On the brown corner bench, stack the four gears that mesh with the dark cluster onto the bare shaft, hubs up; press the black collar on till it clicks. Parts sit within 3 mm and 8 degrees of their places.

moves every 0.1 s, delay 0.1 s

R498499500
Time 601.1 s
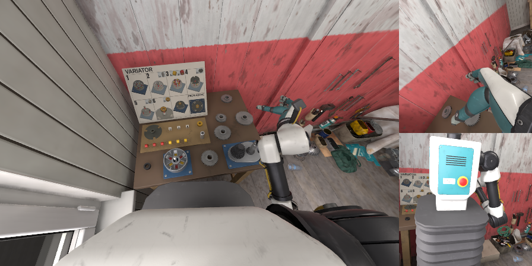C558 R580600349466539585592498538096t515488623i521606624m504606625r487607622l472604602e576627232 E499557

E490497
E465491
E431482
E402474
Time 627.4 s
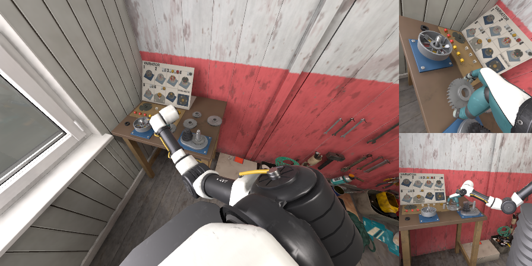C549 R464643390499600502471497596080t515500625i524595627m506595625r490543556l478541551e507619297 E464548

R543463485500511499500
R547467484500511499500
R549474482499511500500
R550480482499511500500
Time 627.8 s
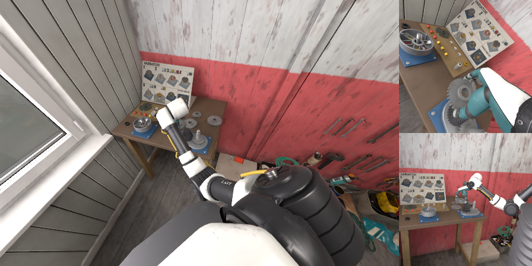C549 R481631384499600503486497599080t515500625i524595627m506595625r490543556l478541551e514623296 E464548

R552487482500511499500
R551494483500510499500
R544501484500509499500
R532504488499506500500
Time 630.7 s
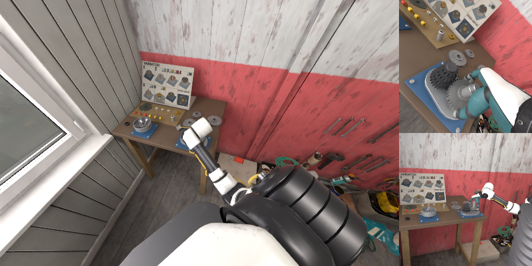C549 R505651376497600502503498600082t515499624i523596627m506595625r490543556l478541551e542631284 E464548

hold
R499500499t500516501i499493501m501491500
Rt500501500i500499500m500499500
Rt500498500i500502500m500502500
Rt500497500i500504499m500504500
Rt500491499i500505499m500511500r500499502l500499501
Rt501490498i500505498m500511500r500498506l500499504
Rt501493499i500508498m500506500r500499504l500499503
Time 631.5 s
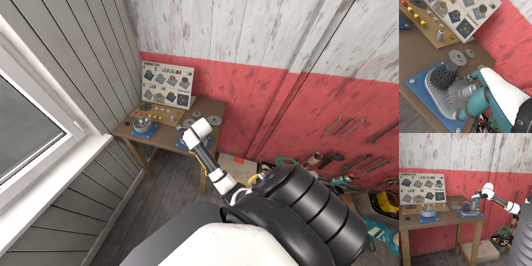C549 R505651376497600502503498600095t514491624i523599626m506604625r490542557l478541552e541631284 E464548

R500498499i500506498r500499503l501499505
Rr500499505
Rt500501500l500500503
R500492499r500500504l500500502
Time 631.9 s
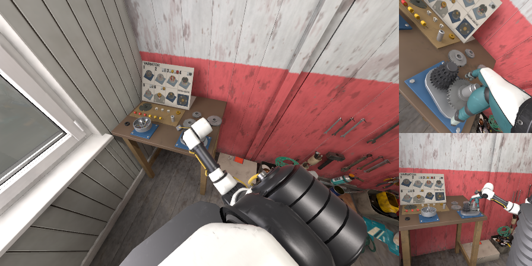C549 R505651376497600502503498600096t515487623i523606624m506607625r490540562l478540557e541631284 E464548

R499481499
R498466502500498500500
R496454508500495500500l501500501
R493452520500493499500
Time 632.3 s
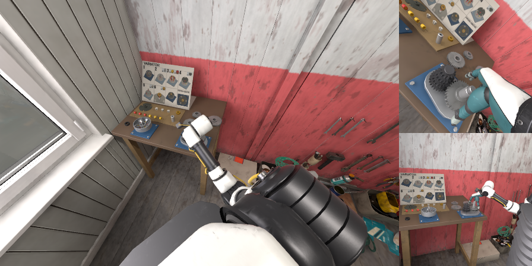C549 R505643377497600502502498600096t515488623i523606624m506607625r490540566l478540559e541630290 E464548

R487461535500492499500
R483480546500492499500
R480497552500491499500l500499500
R480513551500491499500
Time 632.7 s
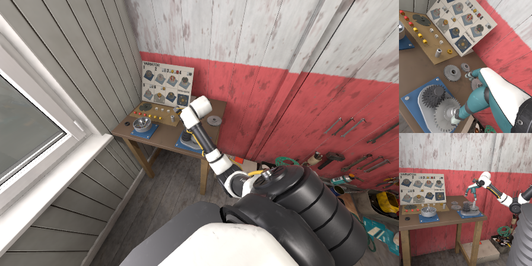C549 R501631388498600502492498600096t515488623i523606624m506607625r490540566l479540559e536624302 E464548

R481524549500491499500
R483533544501491500500
R485538538501492500500
R489537529502493500500
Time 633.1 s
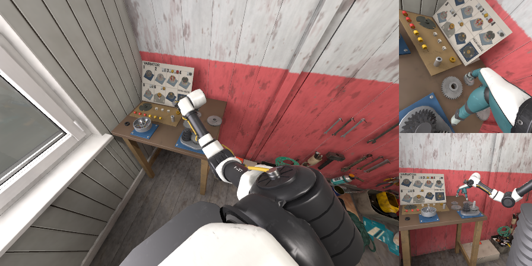C549 R494641410499600500478500598096t515488623i523606624m506607625r490540566l479539559e526613315 E464548

R492530520502494500500
R495520511
R498509504
R499502500501500500500
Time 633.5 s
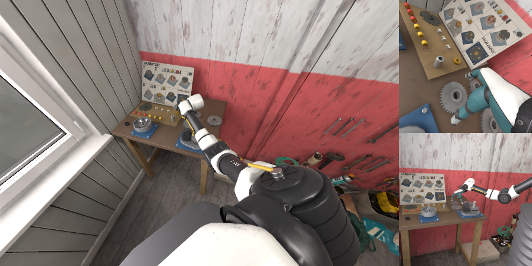C549 R491652418499600501472499596096t515488623i523606624m506607625r490540566l479539559e523609318 E464548

hold
hold
hold
hold
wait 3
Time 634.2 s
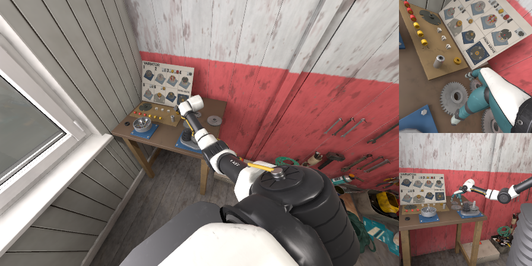C549 R491652418499600501472498596096t515488623i523606624m506607625r490540566l479539559e523610318 E464548

R501507499
R501515499
R501520498
R500517499
R500515499
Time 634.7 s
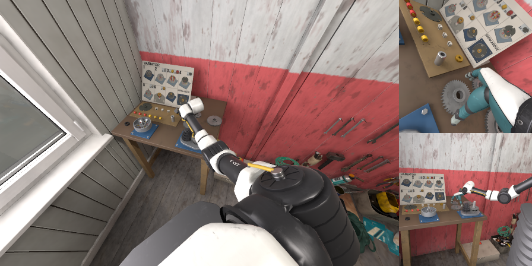C549 R491659418499600501472498596096t515488623i523606624m506607625r490540566l479539559e522610317 E464548

R499512499
R500509498
R500506498
R500503499
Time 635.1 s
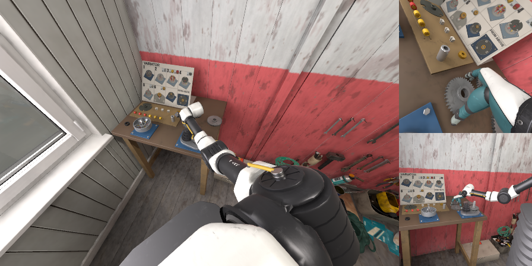C549 R491664418499600501472498596096t515488623i523606624m506607625r490540566l479539559e522610317 E464548

hold
Rm501500500
hold
hold
Rt500509502i500487501m500488500
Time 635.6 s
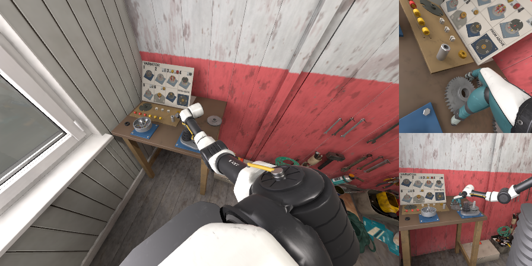C549 R491664419499600502472498596096t515487623i523606624m506606625r490540566l479539559e521609318 E464548

Rm500487500
R500499497t500506502i500494500
Rt500515505i499497502m500499501r500500499
Rt501527505i499490503m500493501r500500497l500501498
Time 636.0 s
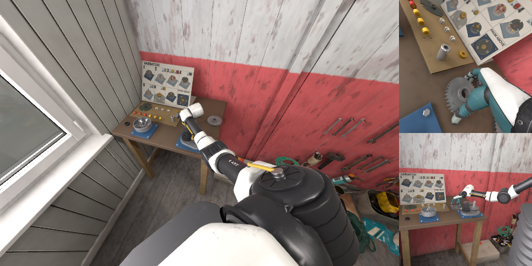C549 R491664418499600502472498596095t515490623i524600625m506600625r490540566l479539559e521609317 E464548

Rt502537504i499483503m500487501l501500497
Ri499481503m500485501r500500497l501501497
Ri499480502m500483500r500500497l501501498
Rr500500497l501500498
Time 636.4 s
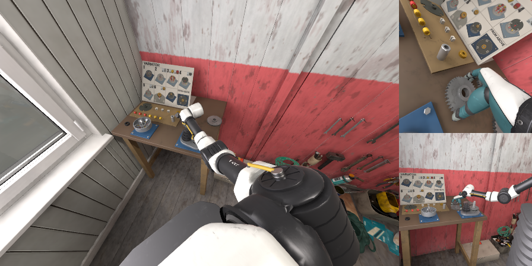C549 R491664418499600502472498596092t515494625i524600626m506600625r490540561l479540556e521609318 E464548

Rm500484500r500500497l500500498
R500500499500500499500
Ri498482502r500501497l500500498
hold
Rt500514501l500501498
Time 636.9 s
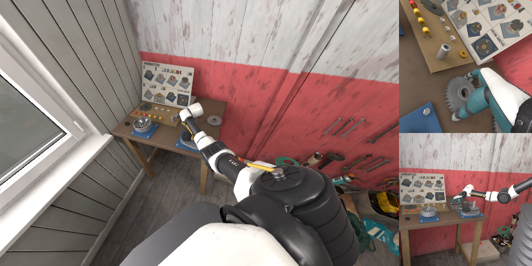C549 R491664419500600502472498596091t515493625i524599625m506600625r490541558l479540553e521609318 E464548

Rt499506500
Rm500486500
Rt500511502i499486502m500489501
R501500496t500514502i499489502m500492501
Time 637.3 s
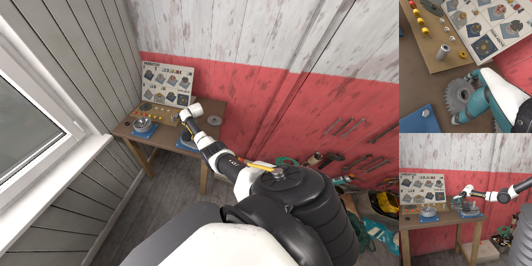C549 R491664419500600503472497596092t514488623i523595626m506596625r490541557l478541552e521609317 E464548

Rt501515501i499489501
Rt501516502m500491500
hold
hold
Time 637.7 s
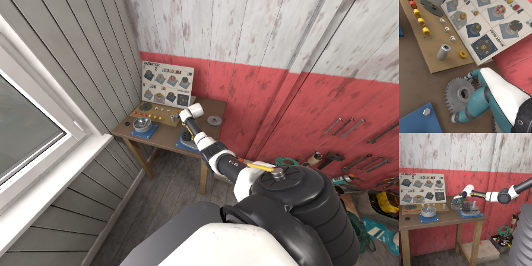C549 R491664419500600503472497596091t516490623i524597626m506597626r490541557l478541552e521610317 E464548

hold
R500496498
R501491498
R501485498
R501478497
R501467492500502500500
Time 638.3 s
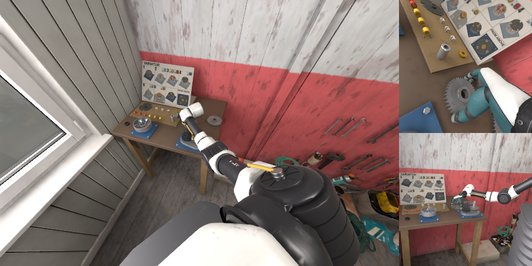C549 R491662417500600502472499596091t516491623i524597626m506597626r490541557l478541552e522610316 E464548

R504457486500503500500
R507450477500504500500
R510450469500505500500
R513454462499505500500
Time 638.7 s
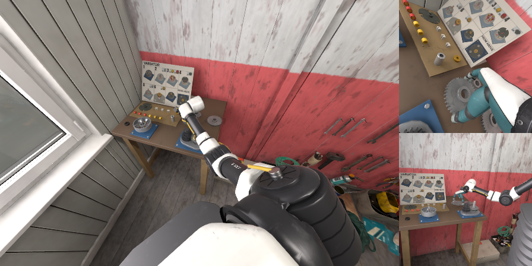C549 R493649413500600502475498597091t516491623i524597626m506597626r490541557l478541552e526614314 E464548

R515457458499505500500
R516462454499505500500
R516469451499505500500
R517478450499505500500
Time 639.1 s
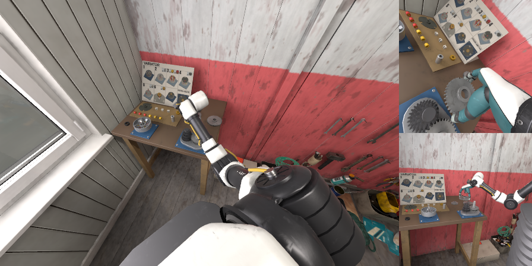C549 R499632395500600502483498599091t516491623i524597626m506597626r490541557l478541552e535621305 E464548

R517487451499504500500
R514496459499503500500
R510501471499503499500
R505501484
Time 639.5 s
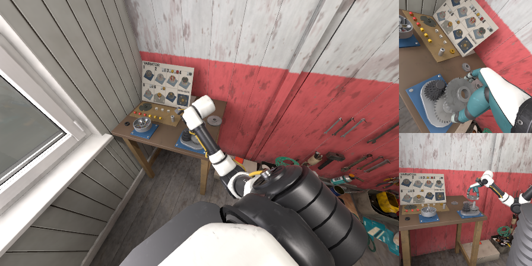C549 R504629380499600501488499599091t516491623i524597626m506597626r490541557l478541552e541626298 E464548

R501499493
hold
hold
hold
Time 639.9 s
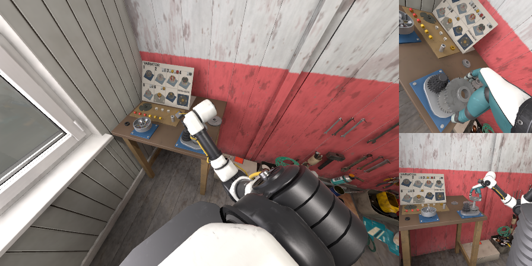C549 R505630376500600500490500599091t516491623i524597626m506597626r490541557l478541552e542627295 E464548

R499503499501499500500
R499509500
R499513500502499500500
R499510500
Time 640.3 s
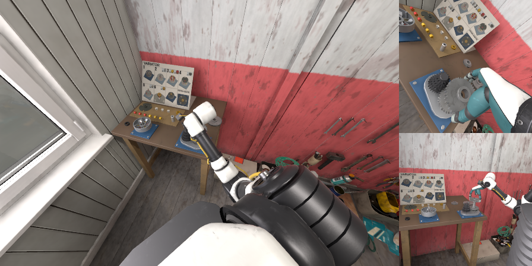C549 R505634376500600502489498599091t516491623i524597626m506597626r490541557l478541552e543628293 E464548

R499509499
R499507498
R500507498
R500509498
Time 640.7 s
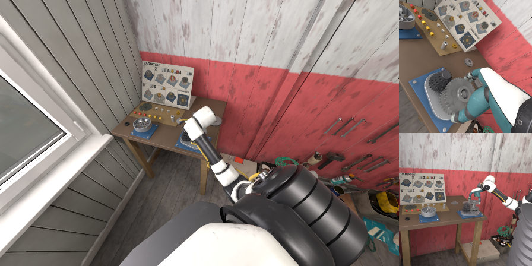C549 R505638377500600502488498599091t516491623i523597626m506597626r490541557l478541552e543629290 E464548

R500511499
R499511499
R499509499
R499507498
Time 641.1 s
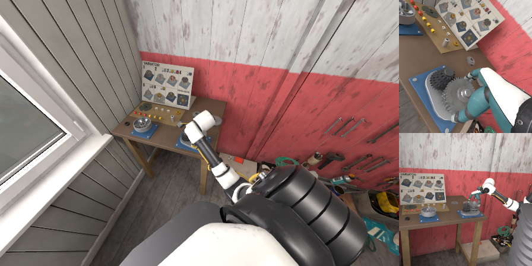C549 R505644377500600502488498599091t516491623i523597626m506597626r490541557l478541552e544630288 E464548

R500506498
R500505499
hold
hold
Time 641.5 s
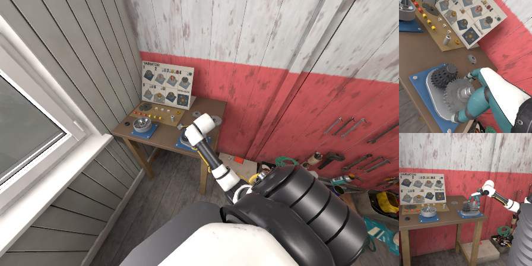C549 R505647377500600503488497599091t516491623i523597626m506597626r490541557l478541552e544630287 E464548

R499498498
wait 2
R500500499t500507501i500493501m500495500
Rt500499500i501500500m500499500
R500499499500499500500t500498500i500502500m500502500
R499499499t500496499m500504500
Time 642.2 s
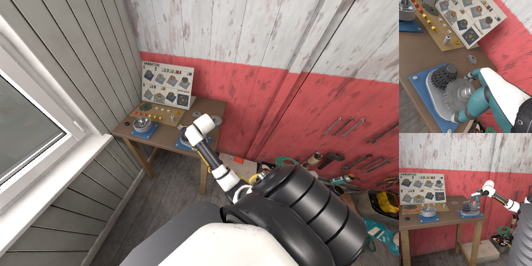C549 R505647377500600503488497599094t516489623i524598626m506598626r490541557l478541552e544630287 E464548

R499499499500500500500t500495499i500506499m500508500r500500502l500500502
Rt499498500i500506499m500507500r500500504l500500503
Rt499500501i500505499r500499503l500499503
Rt499503501r500499506l501498503
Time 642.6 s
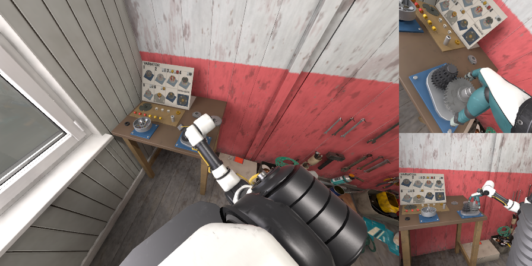C549 R505647377500600503488497599096t516484622i524604625m506605626r491541559l478541553e544630287 E464548

R500492499l501498503
R500481499r499501503l501499503
R500466499r499500502l500500502
R499454499
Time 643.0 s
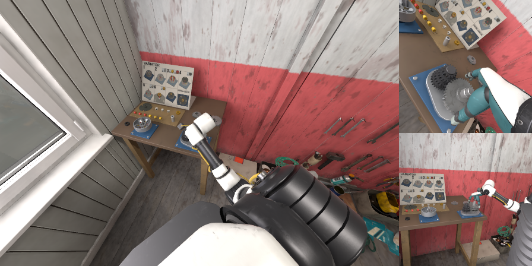C549 R505643377500600503488497599096t515487623i524606624m506606626r490540565l479539558e544629289 E464548

R499452499r500500501l500500501
R499460499l500500501
R500475498
R500487499
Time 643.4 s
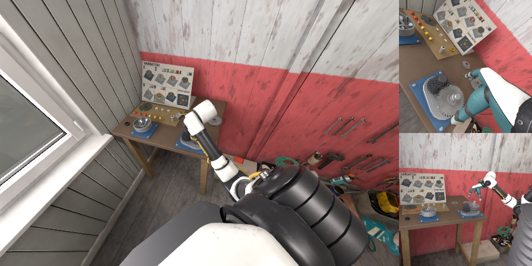C549 R505627377500600503488497599096t515487623i524606624m506606626r490540566l479539559e542626297 E464548

hold
hold
hold
Rm500499500
Ri497500500m499482499
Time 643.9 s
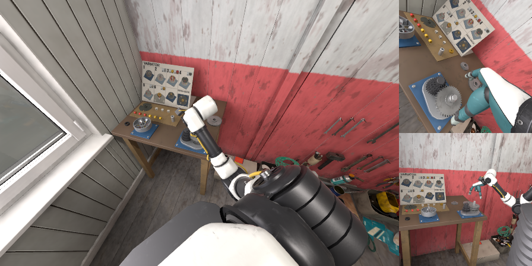C549 R505625377500600503488497599096t515487623i524606624m506606626r490540566l478539559e542626297 E464548

Ri494500500m499454486
Ri493500499m500443462
Ri494500499m501460455
Ri497500500m501483468
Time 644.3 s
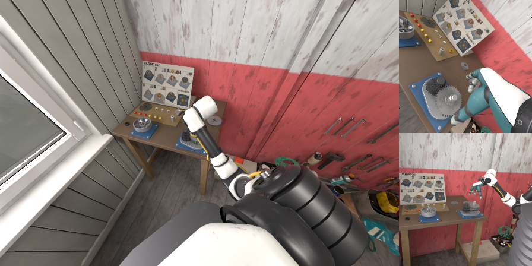C549 R505625377500600503488497599076t515487623i517605624m505552600r490540566l478539559e542626297 E464548

hold
Rm500499493
hold
R502497504t500512502i500489502
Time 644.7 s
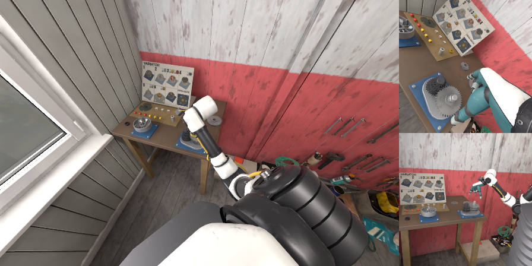C549 R505625377500600503488497599072t515487623i515605624m506544575r490540566l478539559e542626297 E464548

R508496513
R515498526500501500500t500513501i500487500
R522506536500502500500t500509497i500489493
R525514542t500509491i500489488
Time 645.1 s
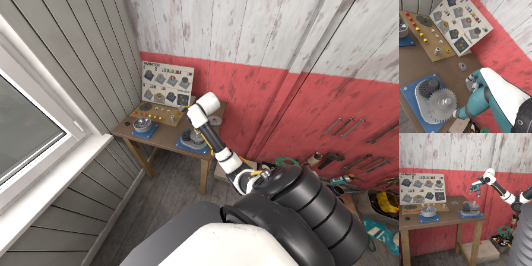C549 R510626386500600502489498599048t515503624i515588624m506544574r490540566l478539559e549622304 E464548

R526523543500502500500t500512484i500490483
R524528541500502501500t501511492i500497499
R523533539501503501500t500510497i501492498m500500498r500500498l501501499
R523534539501502500500t500501495i500499496m501500500r501500500l501500500
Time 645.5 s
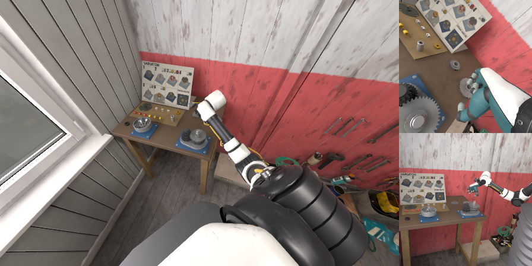C549 R520636402499600501492499600030t516517613i515579615m506544574r490540566l479539559e556617309 E464548

R523535539501502500500t500503496i501495496m500500499r500500499
R523533539501502500500t500509496i501492497m500500497r500500497l500500498
R523531538501502500500t500498498i500502498m500500501r500500501l500500501
R520524534501502500500t500500498i500500496m500500501r500500501l500501500
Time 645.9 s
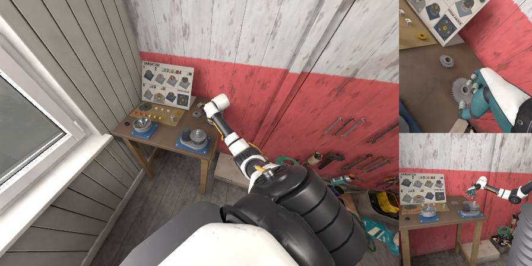C549 R529649415499600501494499600020t515522609i517571609m506544572r490540564l479539558e554614313 E464548

R515516526t500493499i499507499m500500502r500500502l500500502
R509509516m500500501
hold
Ri500501500
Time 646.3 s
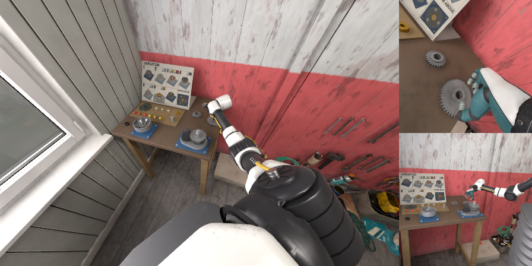C549 R535655425499600501496499600030t515516607i516578608m506544574r490540566l479539560e548608320 E464548

hold
hold
hold
R500506500500501499500
R500514500
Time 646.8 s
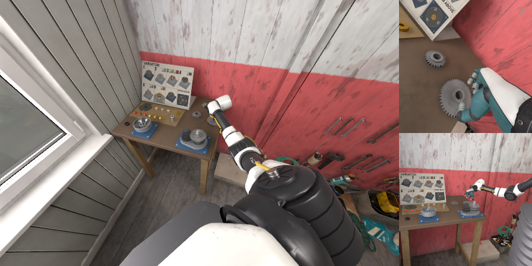C549 R534656425499600502496498600030t515516607i516578608m506544574r490540566l479539560e548608320 E464548

R500518499
R500516498
R500513498
R500510499
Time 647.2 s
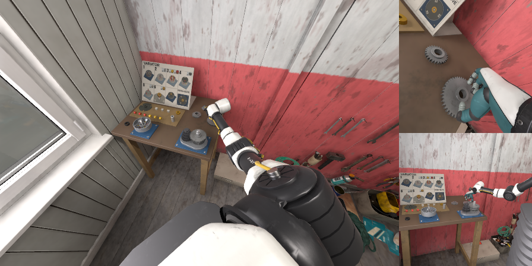C549 R535663425500600501496499600030t515516607i516578608m506544574r490540566l479539560e545609320 E464548

R500507499
R500506499
R500503498
hold
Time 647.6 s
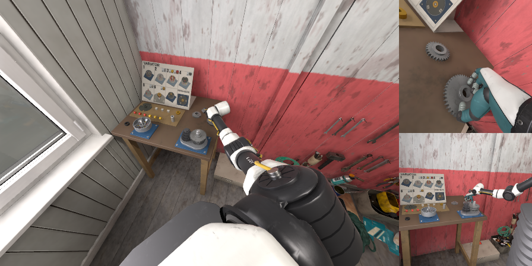C549 R535666426500600502496498600031t515516607i516578608m506544574r490540566l479539560e544608321 E464548

hold
Rt501500500
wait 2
Rt502511499i502488500
Ri501488500
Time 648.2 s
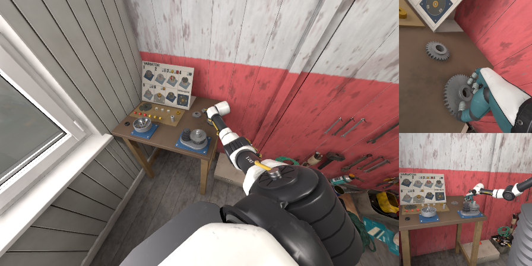C549 R535666426500600502496498600030t516516607i516578608m506544574r490540566l479539560e543608322 E464548

Rt501512500i501488500
Rt500502500i500498499
Rt501508497i502492496m500500497r500500498l500500498
Rt501514495i503486493r500500497l501500497
Rt501516495i503484493m500500497
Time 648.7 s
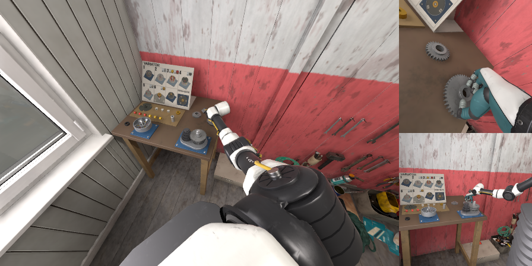C549 R535666426500600502496498600022t516521607i517571608m506544574r490540565l479539559e544608321 E464548

Rt501517495i503482493m500500497r500500497l501501497
Rt501518494m500500497r500500497
Rm500500497l500500498
Rm500500497r500500497l500500498
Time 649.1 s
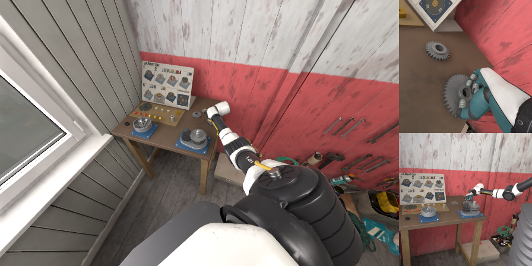C549 R535666426500600502497498600021t517521607i518571608m506544568r491540561l479540555e543608321 E464548

hold
R499498498m500500497r500501497l500501498
R499494498
R499491498i502482492m500500497l500501498
R499486497m500501498r499501499
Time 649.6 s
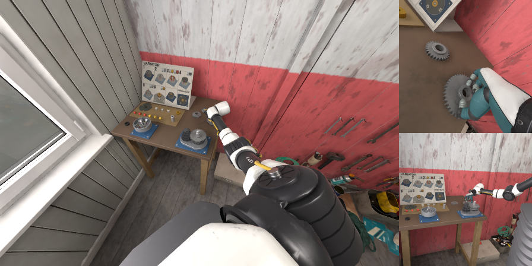C549 R535666425500600501497499600021t517521607i518570608m506544565r491541558l479541553e544608320 E464548

R498479496
R497473494
R494466488r500501499l500501499
R490463482
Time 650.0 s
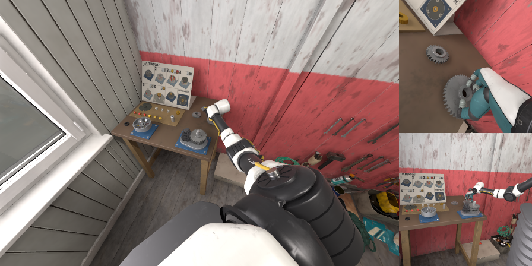C549 R534659424500600502497498600022t517521607i517570608m506545563r490542557l478541551e548610318 E464548

R486462474500499500500
R483464469
R481466467500499500500
R479469465
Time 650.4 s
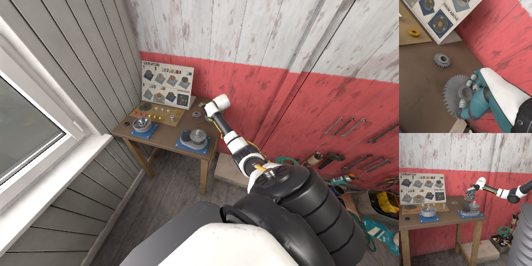C549 R528647414500600502496498600022t517521607i517570608m506545563r490542556l478542551e554614312 E464548

R479472463
R479474462
R478476461
R477478461500499500500
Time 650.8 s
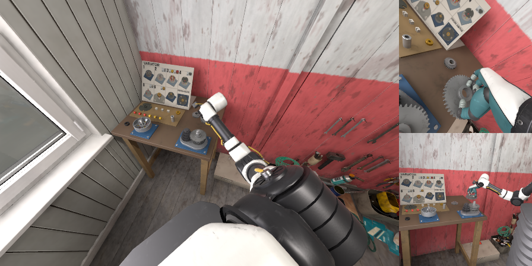C549 R520637401501600503495497600022t517521607i517570608m506545563r490542556l478542551e555618307 E464548

R476483460
R476485460499499500500
R477490461499499500500
R479493464
